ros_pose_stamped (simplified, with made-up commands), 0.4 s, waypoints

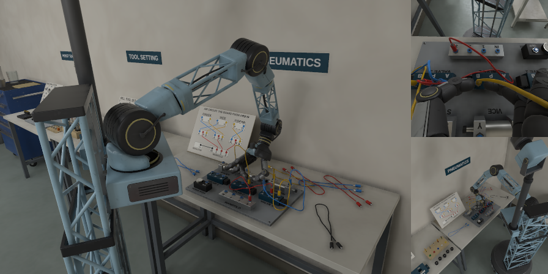R 554 288 78, -56 -33 -76, -50 86 0, 17, tips 0 -22 157, 30 120 161, 0 18 159, -30 122 160. Camera 58 -880 795, 23 90 -37, 96 -27 -6
pose: {position: {x: 0.5536, y: 0.2880, z: 0.0776}, orientation: {x: 0.244, y: -0.905, z: 0.092, w: 0.336}}
gripper: {position: 0.0166}
thumb: {thumb_x: 0.0000, thumb_y: -0.0216, thumb_z: 0.1572}
index: {index_x: 0.0303, index_y: 0.1204, index_z: 0.1609}
middle: {middle_x: 0.0000, middle_y: 0.0183, middle_z: 0.1590}
ring: {ring_x: -0.0303, ring_y: 0.1215, ring_z: 0.1599}

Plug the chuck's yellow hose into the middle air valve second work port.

pose: {position: {x: 0.5514, y: 0.2861, z: 0.0717}, orientation: {x: 0.244, y: -0.906, z: 0.092, w: 0.335}}
gripper: {position: 0.0176}
thumb: {thumb_x: 0.0000, thumb_y: -0.0218, thumb_z: 0.1584}
index: {index_x: 0.0303, index_y: 0.1253, index_z: 0.1569}
middle: {middle_x: 0.0000, middle_y: 0.0196, middle_z: 0.1599}
ring: {ring_x: -0.0303, ring_y: 0.1251, ring_z: 0.1559}
